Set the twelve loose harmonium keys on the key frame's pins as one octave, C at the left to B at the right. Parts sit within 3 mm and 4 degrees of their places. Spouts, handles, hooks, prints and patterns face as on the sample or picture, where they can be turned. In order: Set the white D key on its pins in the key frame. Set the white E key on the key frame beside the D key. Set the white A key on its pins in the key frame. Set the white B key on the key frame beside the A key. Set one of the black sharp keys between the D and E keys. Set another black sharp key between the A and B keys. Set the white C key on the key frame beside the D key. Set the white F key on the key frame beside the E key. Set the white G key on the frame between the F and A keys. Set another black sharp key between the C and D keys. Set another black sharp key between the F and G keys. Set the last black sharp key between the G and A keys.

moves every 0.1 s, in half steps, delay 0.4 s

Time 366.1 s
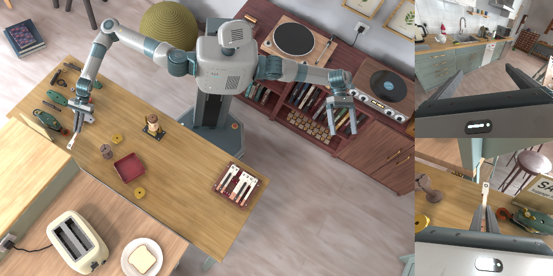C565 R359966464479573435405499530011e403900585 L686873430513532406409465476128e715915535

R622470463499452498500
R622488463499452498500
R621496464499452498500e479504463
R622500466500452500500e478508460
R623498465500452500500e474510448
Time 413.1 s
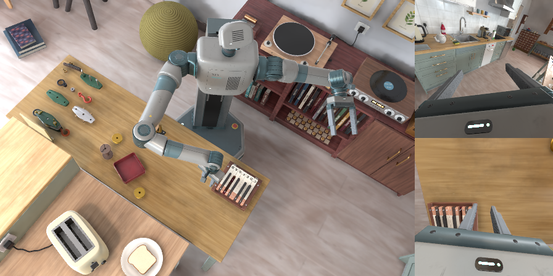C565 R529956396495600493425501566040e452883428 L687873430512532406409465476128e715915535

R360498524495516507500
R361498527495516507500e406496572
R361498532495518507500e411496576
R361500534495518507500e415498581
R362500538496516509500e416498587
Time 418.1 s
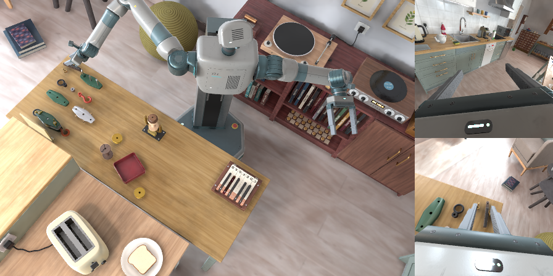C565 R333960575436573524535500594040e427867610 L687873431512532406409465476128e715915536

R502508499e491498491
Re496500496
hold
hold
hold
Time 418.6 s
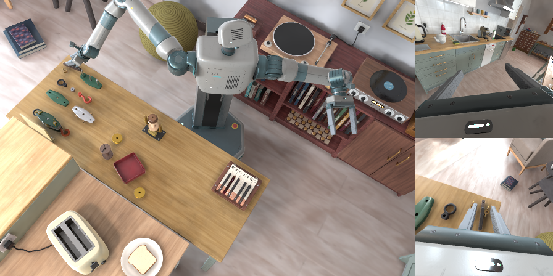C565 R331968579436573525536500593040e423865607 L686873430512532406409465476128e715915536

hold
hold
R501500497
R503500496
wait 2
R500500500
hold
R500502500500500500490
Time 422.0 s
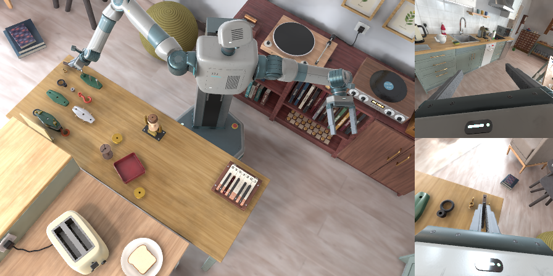C565 R332974579437573525537500593010e420866604 L686873431512532406409465476128e715915536

R518434381501488502500
R520446376500488500500
R523458372498488501500
R526470370498488501500
R529484367498486501500e456502444
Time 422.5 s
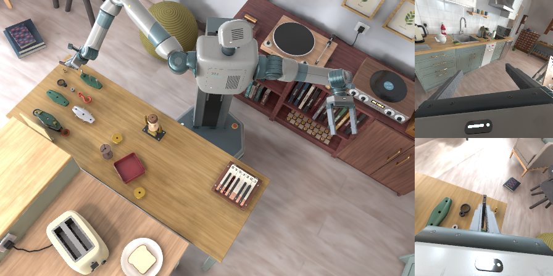C565 R334954564436573523533500594010e420851598 L686873431513532406409465476128e715915536

R531492366500486500500
R534498367500486500500
R536500368500486500500
R537500369500486500500
R542500369500486500500
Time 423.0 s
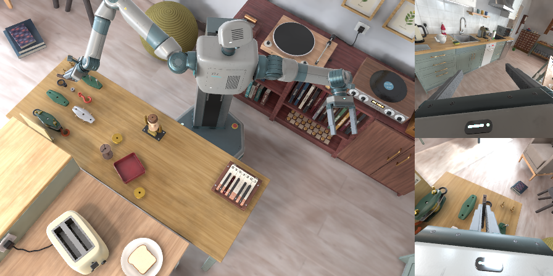C565 R339945536433573516524500597010e413848588 L686873430513532406409465476128e715915536

R544500370500486500500
R547500371500484500500
R551500374500484500500
R555500374498484501500
R559498376498484501500
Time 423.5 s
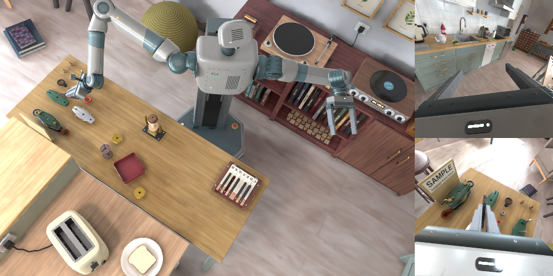C565 R347945506432573509514500599010e401853572 L686873430512532406409465476128e715915536

R561498377498484501500
R565498380500484500500
R569500383500484500500
R572500385500482500500
R577498390498482501500
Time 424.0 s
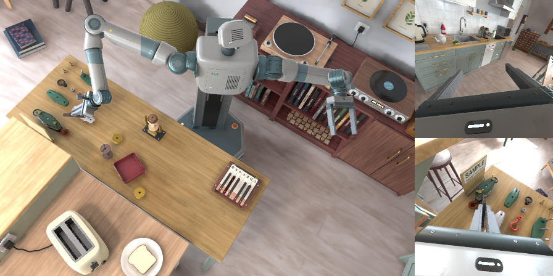C565 R358945478431573501502500600010e391863554 L686873430512532406409465476128e715915536

R580498392498482501500
R585498397499482498500
R586498400500484500500
R589498406500484500500
R593498408498482501500
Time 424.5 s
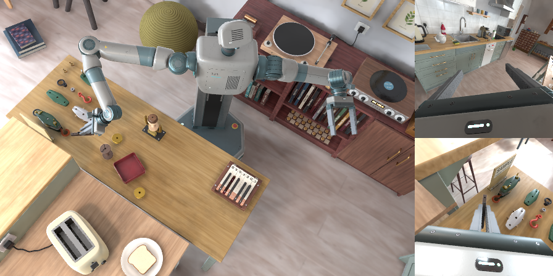C565 R373945451432573493489500599010e385878532 L686873430512532406409465476128e715915536

R595498414498482501500e526556395
R598498419500482500500
R601498425500484500500
R604498430500484500500e540530397
R607498433498482501500e543506398
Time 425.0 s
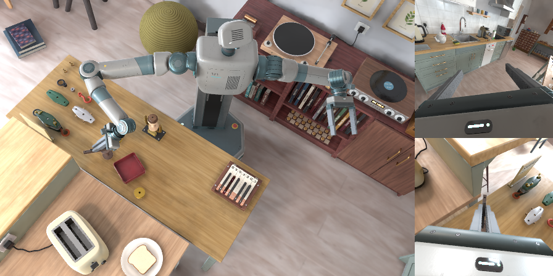C565 R392945429434573484476500597010e387894508 L686873430513532406409465476128e715915536

R610498438498482501500e544484400
R614498442499482498500e550474399
R615498449499482498500e555470401
R617498452499482498500e558472406
R622498457500482500500e564474405
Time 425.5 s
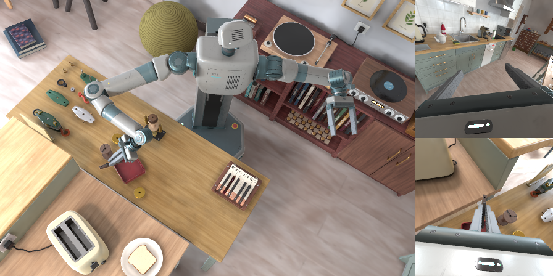C565 R414945411436573475464500593010e395902485 L686873430513532406409465476128e715915536

R623498460500482500500e571474406
R626498466502482499500e580470406
R630498470501484497500e586460409
R633498475499484498500e592442411
R635498479499482498500e601426416 Le500498500
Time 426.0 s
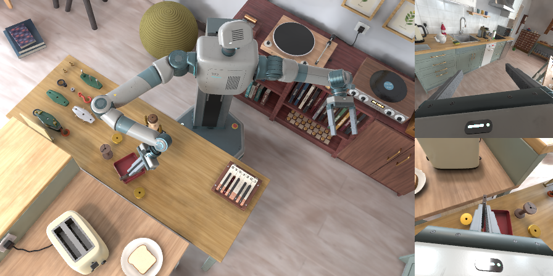C565 R443945398440573466450500587010e410895459 L686873430513532406409465476128e715915536

R634500486499482498500e606420422
R633496489502484499500e616414428
R633498493502484499500e627410436
R635498497502484499500e631414445
R635498501499484498500e638420455
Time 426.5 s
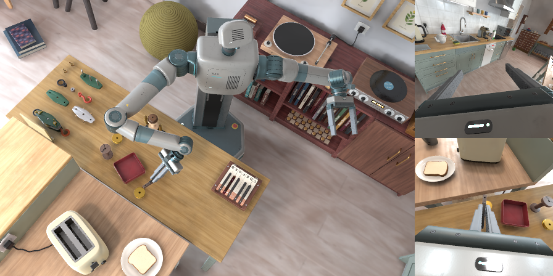C565 R469945392445573459441500580010e426886443 L687873430513532406409465476128e715915536

R635496506499484498500e636438463
R633498511499484498500e628466469
R634498513502486499500e621492473
R633500516502486499500e616506477
R634500517500486500500e619510483
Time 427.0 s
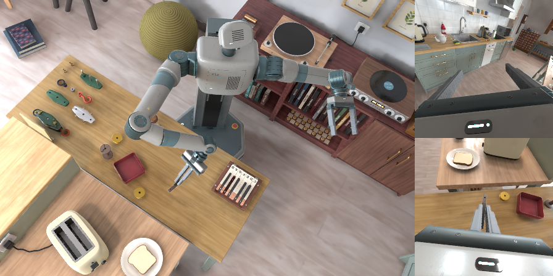C565 R500945390450573453431500573010e454867429 L687873430513532406409465476128e715915536

R633504520499484498500e623508490
R633510525499486498500e630488500
R630520526499486498500e631492506
R625532526499486498500e623510508
R611550525499488498500
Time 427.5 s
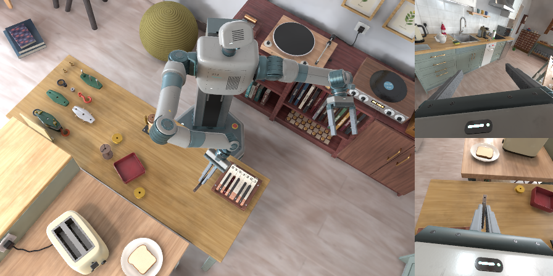C565 R530945392455573448424499565010e481864423 L687873430513532406409465476128e715915536

R590562522499490498500
R557564516
R528558511
R509542504
R501528502
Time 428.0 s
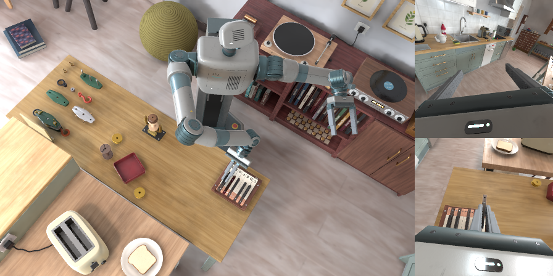C565 R559951397461573443418500557010e509865423 L687873430513532406409465476128e715915536

hold
hold
hold
R497498504
hold
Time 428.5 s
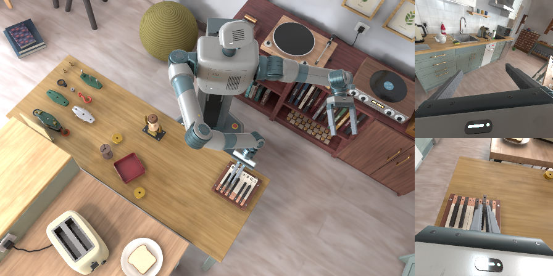C565 R566963398463573442416500554010e517874423 L687873430512532406409465476128e715915535

hold
hold
hold
hold
R497498504
R496496504
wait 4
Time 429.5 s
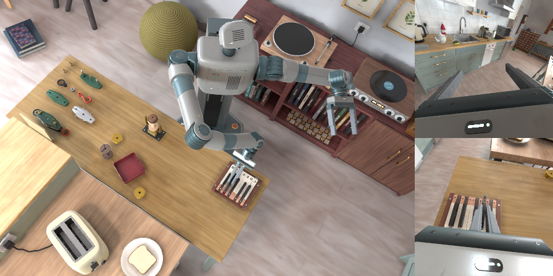C565 R566964399463573442416500554010e517875423 L687873430512532406409465476128e715915536

R498504501
R497508499500498500500
R497512499
R498510501
R499510503
R499510503
R499512503
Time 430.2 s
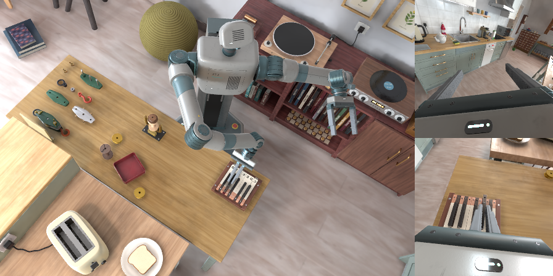C565 R566964398463573442416500554010e517875423 L687873430512532406409465476128e715915536

R498510501
R498510501
R498510501
R496512502
R497510504
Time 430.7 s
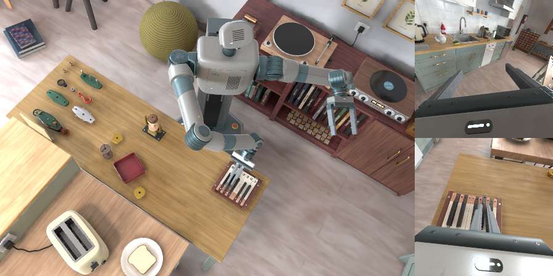C565 R566967398463573442416500554010e517877423 L687873430512532406409465476128e715915536

R497510504
R499510503
hold
hold
hold
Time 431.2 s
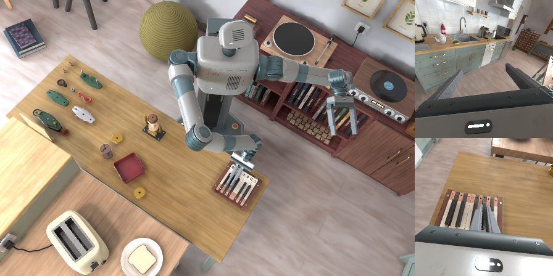C565 R566970398463573442416500554010e518879423 L687873430512532406409465476128e715915536

R498498501500500500510
R496498502500500500505
hold
hold
R498496501
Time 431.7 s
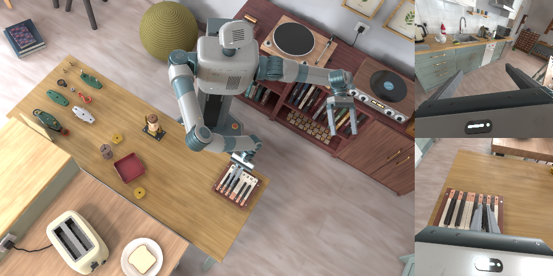C565 R566971398463573442416500554019e518881423 L687873430512532406409465476128e715915536

R498486501
R499470503
R497442508
R499418516500500500535e496442504
R498398528e493424508
R497392544
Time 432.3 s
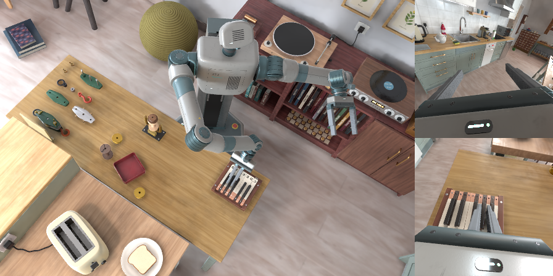C565 R566971398463573442416500554015e518880423 L687873430512532406409465476128e715915536

R497406553
R496426554
R497456542e510464511
R497478530e514470511
R497492517
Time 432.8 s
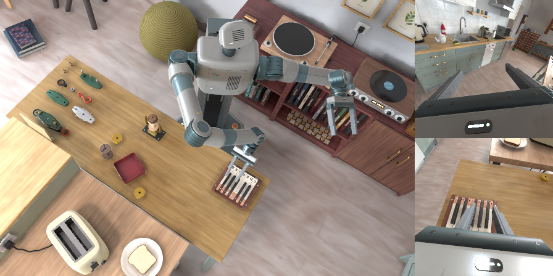C565 R566954402464573442415500553050e516867424 L687873430512532406409465476128e715915536

hold
hold
hold
hold
hold
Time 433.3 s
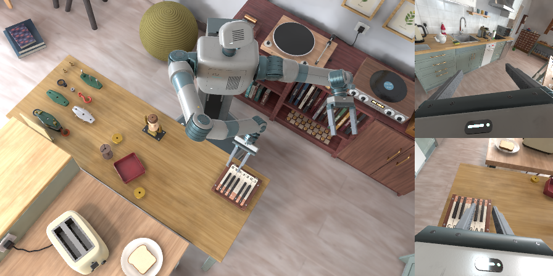C565 R566944411464573442416500553050e517859426 L687873430512532406409465476128e715915535

hold
hold
hold
hold
hold
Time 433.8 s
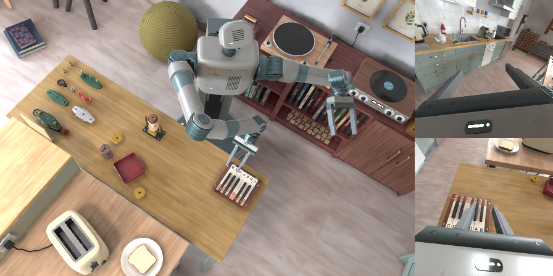C565 R566944411463573442416500554050e517859426 L687873430512532406409465476128e715915535

hold
hold
hold
hold
hold
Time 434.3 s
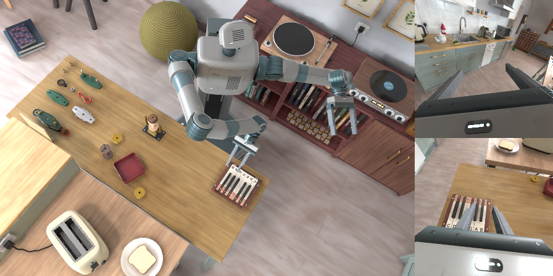C565 R566944411463573442416500554050e517859426 L687873430512532406409465476128e715915535

done
